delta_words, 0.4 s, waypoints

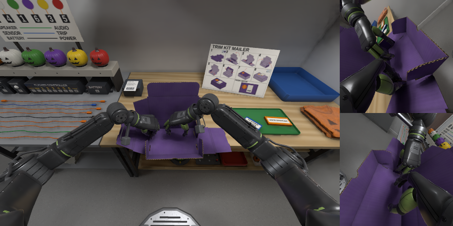R 32 510 357, 0 100 0, -98 0 21, 56, tips 15 11 124, 24 81 125, 6 83 125, -10 40 66, -21 39 60. L -90 531 368, -4 98 20, -98 0 -20, 0, tips 15 -37 124, 22 -48 125, 5 -49 123, -10 -43 56, -22 -42 51. Base. Head 0 46. Camera 573, 0 72 69, 100 0 0

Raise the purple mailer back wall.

R right 16 up 48 near 9 tipnear 8 cw 9 tipleft 10 close 13t501512499i500493500m500493500r500500498l500500499 L left 1 down 4 tipaway 0t510472487i497516492m500511494r500501500l500500500 B500500500 E500500
